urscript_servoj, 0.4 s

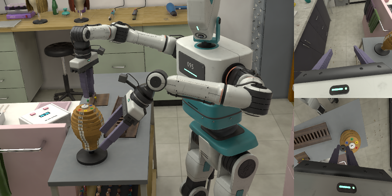R joints 111 22 -91 62 104 -105 -82, 551 -158 294, -1 0 -100, 83 56 -1, 26. L joints 117 56 -100 95 -89 58 21, 632 252 325, 66 -24 -71, -35 -94 -1, 91. Torso joints 402. Base. Camera 946 1288 994, -37 -81 -45, -90 44 -6
servoj([1.9327, 0.3787, -1.5828, 1.0870, 1.8204, -1.8400, -1.4264]) # right
rq_move(203) # right
servoj([2.0408, 0.9710, -1.7540, 1.6543, -1.5608, 1.0205, 0.3732]) # left
rq_move(74) # left
set_torso([0.402])
set_base([0.000, 0.000, 0.0000])

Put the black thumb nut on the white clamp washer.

servoj([1.9266, 0.2263, -1.6036, 0.9131, 1.8168, -1.8177, -1.6248]) # right
rq_move(226) # right
servoj([2.0403, 0.9709, -1.7538, 1.6542, -1.5600, 1.0199, 0.3724]) # left
set_base([0.000, 0.000, 0.0001])
